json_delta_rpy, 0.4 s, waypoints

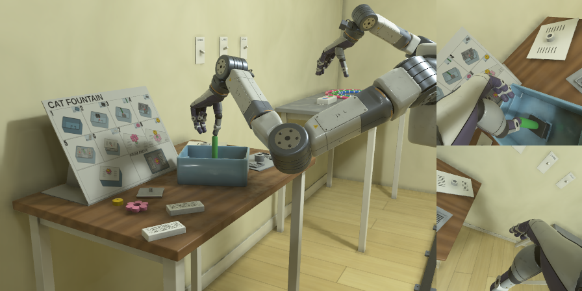R 528 -138 300, 0 0 -100, 100 0 0, 96, tips 15 -12 123, 21 106 124, 4 106 125, -13 107 122, -28 104 102. L 608 402 149, 1 0 -100, -100 -6 0, 39, tips 16 -21 124, 23 -74 125, 7 -74 125, -10 -40 66, -21 -39 59. Base. Camera -389 1300 434, 71 -67 -24, -68 -73 0

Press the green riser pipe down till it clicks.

{"right": {"position": {"x": 2.1, "y": 1.2, "z": -1.2}, "rotation": {"roll": -0.1, "pitch": 0.1, "yaw": 0.0}, "thumb": {"thumb_x": -0.1, "thumb_y": 0.0, "thumb_z": 0.0}}, "left": {"position": {"x": 1.4, "y": 0.7, "z": -19.3}, "rotation": {"roll": 0.3, "pitch": 0.3, "yaw": 0.1}, "grip": 0.42, "thumb": {"thumb_x": -1.8, "thumb_y": 1.6, "thumb_z": 0.8}, "index": {"index_x": -0.1, "index_y": 0.1, "index_z": 0.0}, "middle": {"middle_x": -0.1, "middle_y": -0.2, "middle_z": 0.4}, "ring": {"ring_x": 0.0, "ring_y": 0.0, "ring_z": 0.2}, "little": {"little_x": 0.5, "little_y": -0.1, "little_z": -0.7}}, "base": {"forward": 0.0, "left": 0.2, "turn_left": 0.0}}
